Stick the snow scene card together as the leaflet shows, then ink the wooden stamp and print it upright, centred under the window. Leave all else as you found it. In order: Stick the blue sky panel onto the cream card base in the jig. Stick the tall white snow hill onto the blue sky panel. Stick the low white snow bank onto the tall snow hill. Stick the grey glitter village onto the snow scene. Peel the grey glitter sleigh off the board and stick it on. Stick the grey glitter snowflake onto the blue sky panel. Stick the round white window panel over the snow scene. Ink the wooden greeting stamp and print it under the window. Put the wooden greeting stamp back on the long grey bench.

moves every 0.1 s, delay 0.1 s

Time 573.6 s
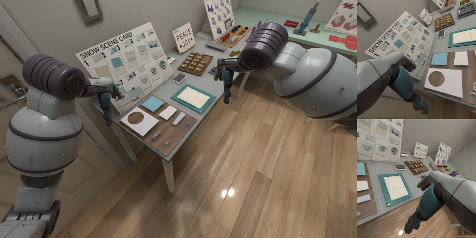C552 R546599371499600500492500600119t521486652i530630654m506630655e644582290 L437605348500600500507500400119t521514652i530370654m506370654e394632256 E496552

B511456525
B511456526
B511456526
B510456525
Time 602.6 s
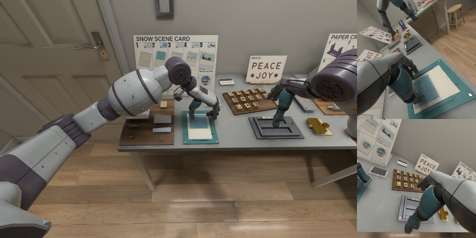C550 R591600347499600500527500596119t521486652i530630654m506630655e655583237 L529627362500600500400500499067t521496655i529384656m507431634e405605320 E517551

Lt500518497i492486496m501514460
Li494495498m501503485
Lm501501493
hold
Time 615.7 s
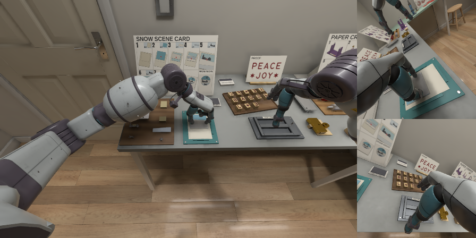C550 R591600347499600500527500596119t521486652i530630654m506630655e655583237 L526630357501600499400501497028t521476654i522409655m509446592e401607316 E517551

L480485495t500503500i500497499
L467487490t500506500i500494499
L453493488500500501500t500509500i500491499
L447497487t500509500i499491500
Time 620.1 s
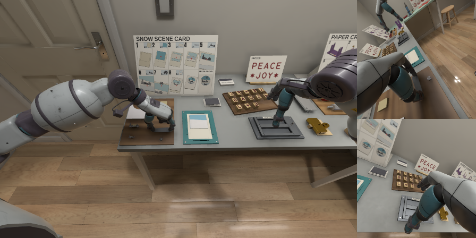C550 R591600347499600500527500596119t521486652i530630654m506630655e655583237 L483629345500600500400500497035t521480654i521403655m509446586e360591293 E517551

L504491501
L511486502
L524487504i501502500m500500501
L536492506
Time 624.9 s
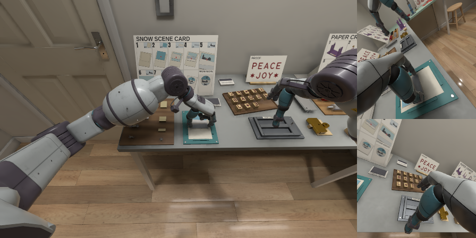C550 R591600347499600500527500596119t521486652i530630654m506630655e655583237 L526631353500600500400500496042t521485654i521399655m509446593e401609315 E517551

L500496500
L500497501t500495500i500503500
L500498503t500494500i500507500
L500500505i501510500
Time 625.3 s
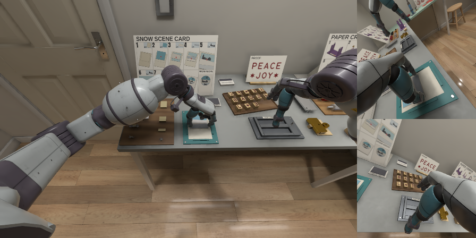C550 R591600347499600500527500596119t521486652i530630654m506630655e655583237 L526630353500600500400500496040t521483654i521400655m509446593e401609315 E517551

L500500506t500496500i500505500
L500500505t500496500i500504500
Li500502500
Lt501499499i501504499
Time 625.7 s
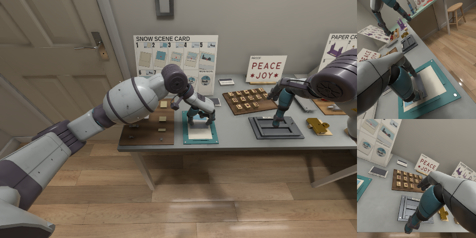C550 R591600347499600500527500596119t521486652i530630654m506630655e655583237 L526630355500600500400500496031t521478654i521407655m509446593e401608316 E517551

Lt501494499i501508499m500500497
Lt500499500i499500500m500499500
Li500498500m500500501
hold
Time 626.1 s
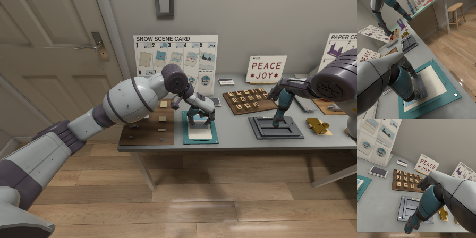C550 R591600347499600500527500596119t521486652i530630654m506630655e655583237 L526630355500600500400500496025t522474653i522411655m509445592e401608316 E517551

Li500499500
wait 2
L499501500
L499503500
L500505500
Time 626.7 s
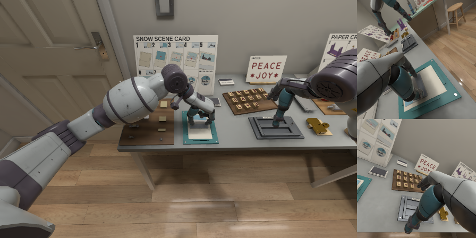C550 R591600347499600500527500596119t521486652i530630654m506630655e655583237 L526630355500600500400500496027t521475653i522409655m509446593e401609315 E517551

L500505500
L500505500
Li500499500
L500504500
L500503500t500499500
Li499499501
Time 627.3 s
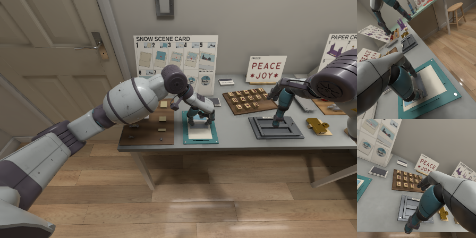C550 R591600347499600500527500596119t521486652i530630654m506630655e655583237 L526630355500600500400500496028t521476653i522409654m509446593e401609315 E517551

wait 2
Lt500499499
Li499498500
hold
Lt500499500
L500499500500500500500
L498494500i499497500
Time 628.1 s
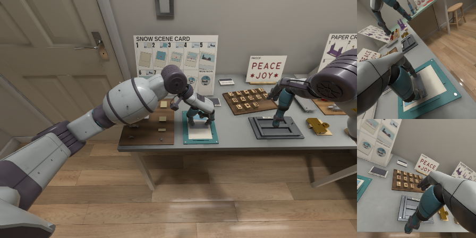C550 R591600347499600500527500596119t521486652i530630654m506630655e655583237 L526630355500600500400500496026t521475653i522410655m509446593e401609315 E517551

L493488501500500501500i500502500
L481485501t500496501i501507500
L468487500i501506500
L455493500t500496500i501506500
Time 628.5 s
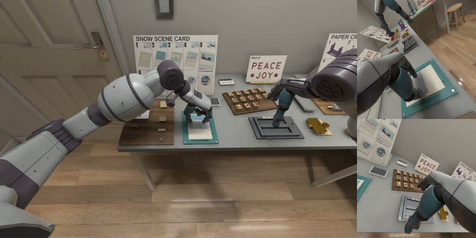C550 R591600347499600500527500596119t521486652i530630654m506630655e654583237 L521626355499600500400499497023t522472653i522412655m509446593e398607316 E517551

L448497501t500499500i500502500
L445499501t500494499i501507499m500500498
L444500501t500499500i500501500m500500499
L444500500t500499500i500502500
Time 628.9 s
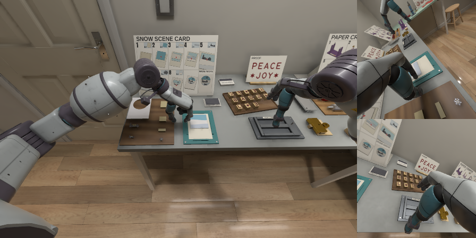C550 R591600347499600500527500596119t521486652i530630654m506630655e655583237 L498624355500600501400500497015t522467653i523419655m509446592e376599305 E517551

L444501501499501500500t499500500i500498500m500500501
L444500501t500499500i500499500
L444500501
L445500500500500500500
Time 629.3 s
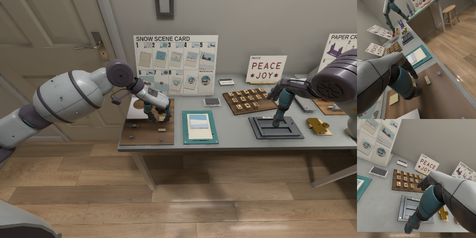C550 R591600347499600500527500596119t521486652i530630654m506630655e655583237 L478624355500600500400500498015t521467653i523417655m509446593e363591297 E517551

L447501500
L453501500
L460501501
L470503501
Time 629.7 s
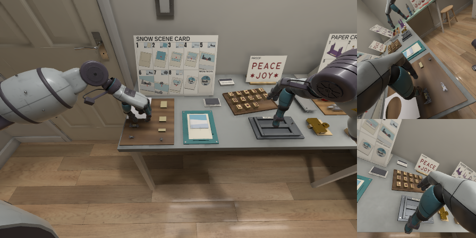C550 R592600347499600500527500596119t521486652i530630654m506630655e655583237 L456624355501600501400501498015t522467653i523417655m509446593e346574283 E517551

L479505501
L489504500
hold
hold
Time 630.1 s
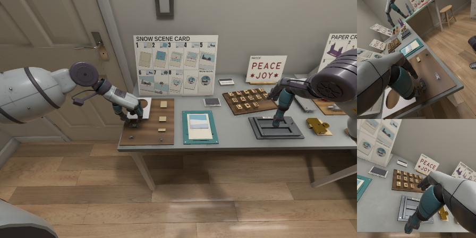C550 R592600347499600500527500596119t521486652i530630654m506630655e655583237 L450626355500600500400500498015t522467653i523417655m509446593e343570280 E517551

hold
hold
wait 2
L501503493
L501505487
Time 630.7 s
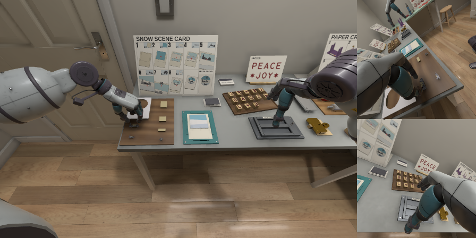C550 R591600347499600500527500596119t521486652i530630654m506630655e655583237 L450626355500600500400500498015t522467653i523417655m509446593e343570280 E517551

L500506488
L499505495
L500505499
L500504501
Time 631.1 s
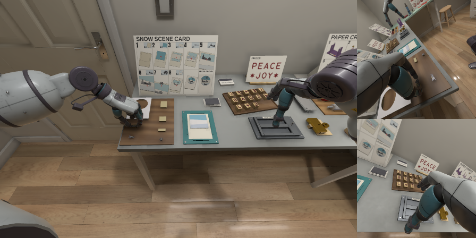C550 R591600347499600500527500596119t521486652i530630654m506630655e655583237 L450628351500600501400500498015t522467653i523417655m509446593e342567279 E517551

L500503501
L500501500
hold
hold
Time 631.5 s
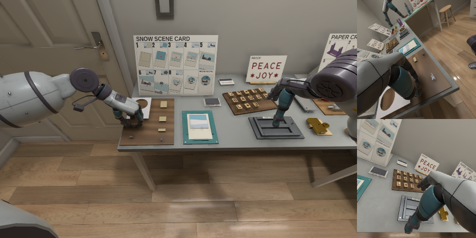C550 R591600347499600500527500596119t521486652i530630654m506630655e655583237 L450629351500600500400500498015t522467653i523417655m509446593e342568278 E517551

hold
Lt500497500i500504500
Lt500495500i500505500
Li501505500
Lt500496500i501505500
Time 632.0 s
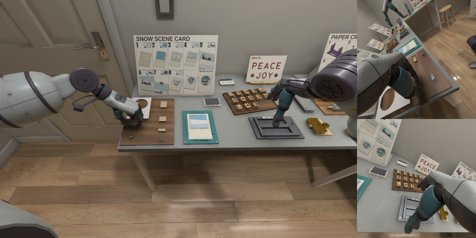C550 R591600347499600500527500596119t521486652i530630654m506630655e655583237 L450629351500600500400500498009t522463653i523421655m509446593e342568278 E517551

Lt500496500i501504500
Lt500499500i500501500
Li500503499m500500498
Lm500500497
Lm500500496
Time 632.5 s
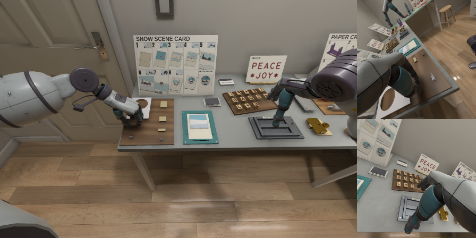C550 R591600347499600500527500596119t521486652i530630654m506630655e655583237 L451629351500600500400500498006t522460653i524423655m509446592e342568278 E517551

hold
Lm500500498
hold
hold
L500501500
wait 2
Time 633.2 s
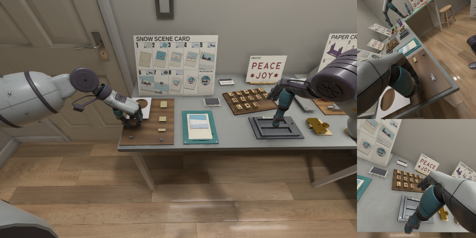C550 R591600347499600500527500596119t521486652i530630654m506630655e655583237 L451629351500600500400500498006t522461653i524423655m509446588e342568279 E517551

L500501500
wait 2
L500500500
hold
L500498500
L501496500t500499500i500501500
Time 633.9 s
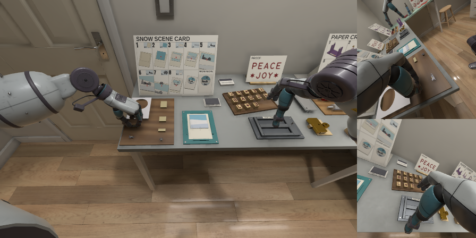C550 R591600347499600500527500596119t521486652i530630654m506630655e655583237 L451629351500600500400500498005t522461653i524425655m509446588e342568279 E517551

L505491501
L511487501i500501500m500500501
L516489502t500498500m500500505
Lm500500504
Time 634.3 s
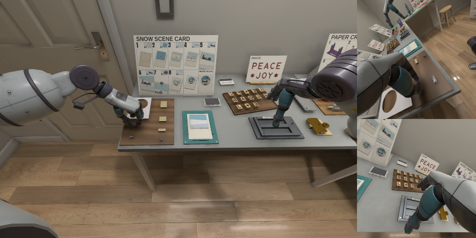C550 R591600347499600500527500596119t521486652i530630654m506630655e655583237 L453625351500600500400500498004t522460653i524426655m509446589e344571281 E517551

Lt499500500i500499500m500500503
L500500500t500499500i499500500
Lt500499500i500501500m500500499e499496501
Li500501500m500500498
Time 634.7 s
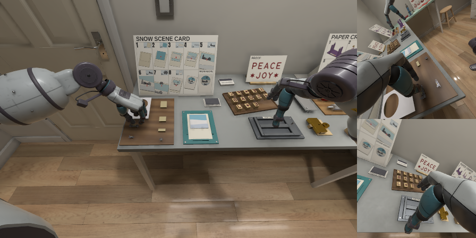C550 R591600347499600500527500596119t521486652i530630654m506630655e655583237 L456624352500600500400500498003t522459653i524425655m509446592e344572282 E517551

Lt500501500i500499500m500500501
hold
L497502500t499505500i499495500
L494503499t500508500i499492500
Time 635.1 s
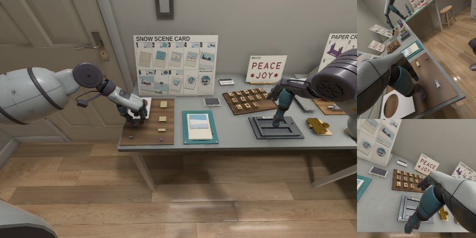C550 R591600347499600500527500596119t521486652i530630654m506630655e655583237 L456624351500600500400500498003t522459653i524425655m509446593e344571282 E517551

L492505499
L492505499i499495500
L492505499t500502500
L492504500
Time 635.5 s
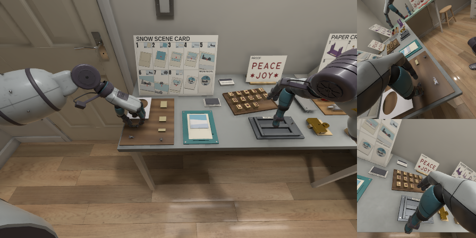C550 R591600347499600500527500596119t521486652i530630654m506630655e655583237 L453626351500600500400500498014t521466653i523417655m509446593e342568280 E517551

L494505500
L497506499
L500505499
L500504500
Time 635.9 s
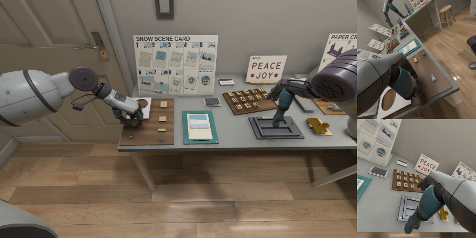C550 R591600347499600500527500596119t521486652i530630654m506630655e655583237 L450628351500600500400500498015t521467653i523417655m509446593e342567279 E517551

hold
L500501500
hold
hold
Lt500497500i500502500
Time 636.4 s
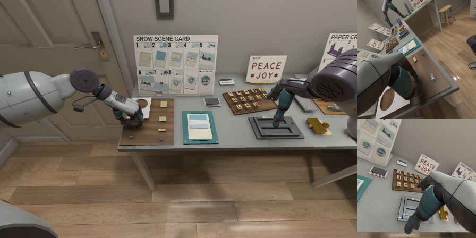C550 R591600347499600500527500596119t521486652i530630654m506630655e655583237 L451629351500600500400500498015t521467653i523417655m509446593e342567279 E517551

Lt500495500i500504500
Lt500495500
Lt500496500i501504500
Lt500496500i501504500
Lt500501500i501504500
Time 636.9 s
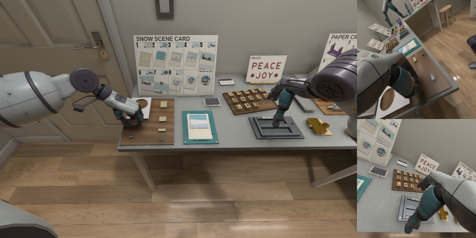C550 R591600347499600500527500596119t521486652i530630654m506630655e655583237 L451629351500600500400500498008t521462654i524421655m509446593e342567279 E517551

Lt500498499i500502499m500500499
L500501500m500500497
Lm500500496
hold
Lm500500498
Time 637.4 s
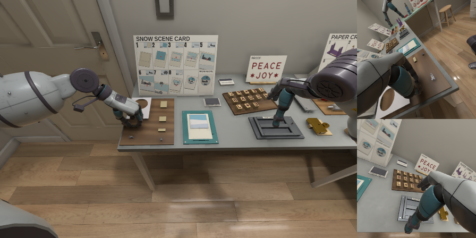C550 R591600347499600500527500596119t521486652i530630654m506630655e655583237 L451629351500600500400500498009t521463653i523421655m509446590e342567279 E517551

Lm500500498
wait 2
L500500500
L500499500
L500498500
L501496500t500498500
L505491501i500501500m500500501
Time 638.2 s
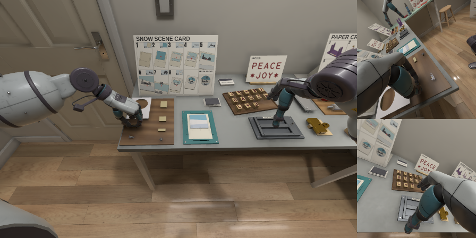C550 R591600347499600500527500596119t521486652i530630654m506630655e655583237 L451628351500600500400500498009t521463653i523421654m509446588e342567279 E517551

L511487501
L522488502
L534492503
L545497505
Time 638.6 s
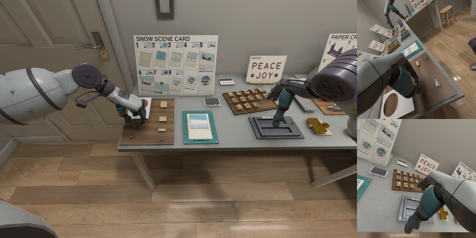C550 R591600347499600500527500596119t521486652i530630654m506630655e655583237 L457624352500600500400500498008t521462653i523421655m509446589e344570281 E517551

L551499506
L554500506
L555500506
L555500505
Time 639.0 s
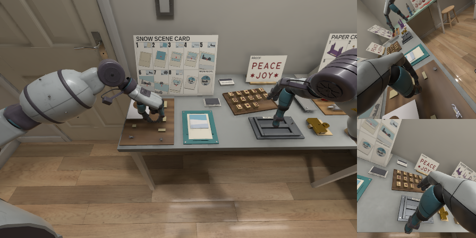C550 R591600347499600500527500596119t521486652i530630654m506630655e655583237 L477624354500600500400500497008t521462653i523421655m509446589e358587293 E517551

L555500505
L555499505
L555500505
L554500505e546514526
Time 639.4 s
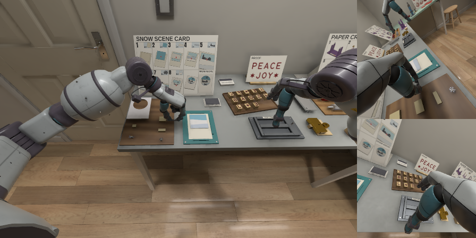C550 R591600347499600500527500596119t521486652i530630654m506630655e655583237 L502624357500600500400500497008t521462653i523421655m509446589e381601308 E517551

L552501505
L546502505
L538506503
L525510503
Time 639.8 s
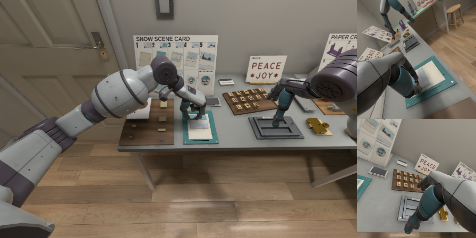C550 R591600347499600500527500596119t521486652i530630654m506630655e654583237 L521625359500600500400500497008t521462653i523421655m509446589e398605317 E517551

L514513501
L505509501
hold
hold
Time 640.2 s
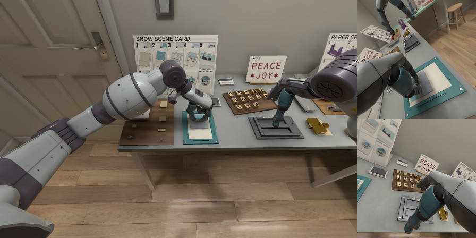C550 R591600347499600500527500596119t521486652i530630654m506630655e655583237 L525628360500600500400500497008t521462653i523421655m509446589e401607317 E517551

hold
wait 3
L500501499
L500503499500498500500
L500504499500497500500
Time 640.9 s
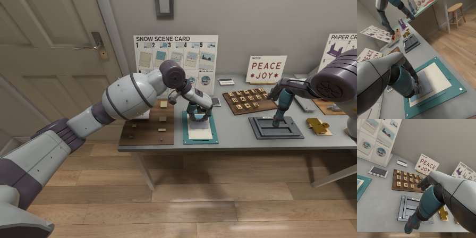C550 R591600347499600500527500596119t521486652i530630654m506630655e655583237 L525628359500600500400500497008t521462653i523421655m509446589e401607316 E517551

L500504499
L500503500
L500503500
hold
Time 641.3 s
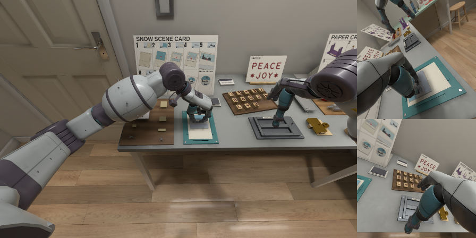C550 R591600347499600500527500596119t521486652i530630654m506630655e655583237 L525630359500600500400500495008t521462653i523421655m509446589e400608316 E517551

L500502500
hold
L500502500
L500500500
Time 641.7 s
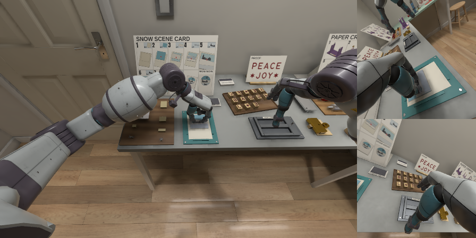C550 R591600347499600500527500596119t521486652i530630654m506630655e655583237 L525631359500600500400500495008t521462653i523421655m509446589e400608316 E517551

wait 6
Lt500501500i500500499m500500501
Lt500504500i500497500m500500503
Lt500506500i499496500
Li499496501m499500503
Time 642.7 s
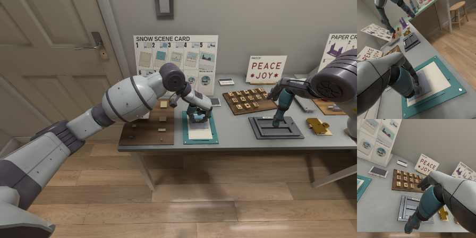C550 R591600347499600500527500596119t521486652i530630654m506630655e655583237 L524631359500600500400500495010t521463653i523420654m509446590e400608315 E517551

hold
Lm500500501
L500499500i500499500
hold
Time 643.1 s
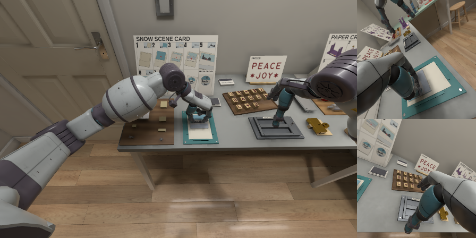C550 R591600347499600500527500596119t521486652i530630654m506630655e655583237 L524631359500600500400500495016t521468653i523416655m509446593e400608316 E517551

L500498500
L500497500t500498500i500503500
L500497501t500495500i500506500
L500499503t500495500i501506500
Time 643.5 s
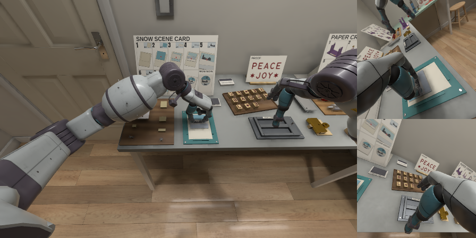C550 R591600347499600500527500596119t521486652i530630654m506630655e655583237 L524630359500600500400500495015t521467653i523417655m509446593e400608316 E517551

L500500504t500495500i501506500
L500500504t500496500i501505500
Lt500496500
Lt500499500
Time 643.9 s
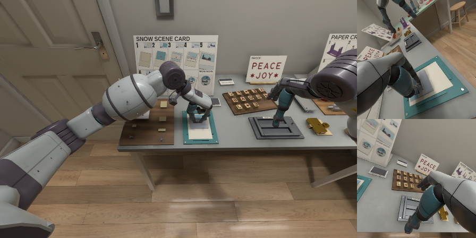C550 R591600347499600500527500596119t521486652i530630654m506630655e655583237 L524629361500600500400500495005t521461653i524425655m509446593e401608316 E517551

Lt500495499i500506499m500500499
Lt500499500i500501500m500500501
Lt500498500i500499500
Lm500500501
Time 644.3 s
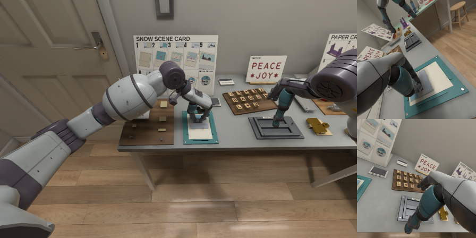C550 R591600347499600500527500596119t521486652i530630654m506630655e655583237 L524629361500600500400500495001t522458653i524428655m509446593e401608316 E517551

hold
hold
L500501500
L500503500
L500505500
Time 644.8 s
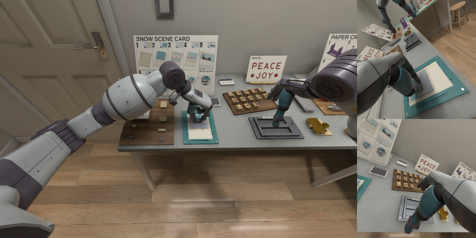C550 R591600347499600500527500596119t521486652i530630654m506630655e655583237 L524630361500600500400500495001t522458653i524426655m509446593e401608316 E517551

L500505500
L500505500
hold
L500504500
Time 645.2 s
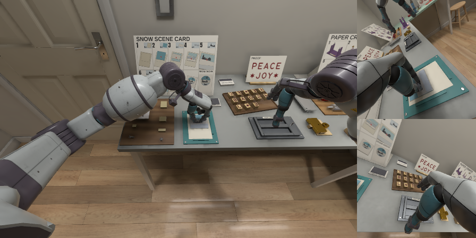C550 R591600348499600500527500596119t521486652i530630654m506630655e655583237 L525630361501600500400501495001t521458653i524426655m509446593e401608316 E517551

L500503500
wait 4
L500497500i499500500
L500493500
L500490500
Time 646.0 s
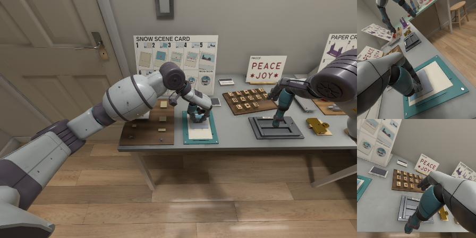C550 R591600347499600500527500596119t521486652i530630654m506630655e655583237 L524630361500600500400500495001t521458653i524426655m509446593e401608316 E517551

L500490500
L500493500
Li501500500
Li501500500
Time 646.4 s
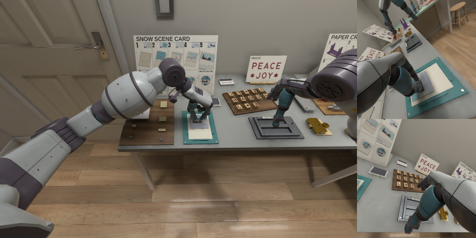C550 R591600347499600500527500596119t521486652i530630654m506630655e655583237 L524626361500600500400500495001t522458653i524426655m509446593e401607317 E517551

Li499500500
Li499500500
Lt500502501i499497501
Lt499513503i498484503
Lt499532503i497464502
Lt500545500i498454498
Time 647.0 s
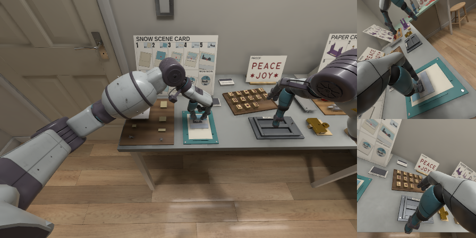C550 R591600347499600500527500596119t521486652i530630654m506630655e655583237 L524626361500600500400500495007t521461654i523421656m509446593e401607317 E517551

Lt501538497i500463495
Lt501527495i501480495
hold
hold
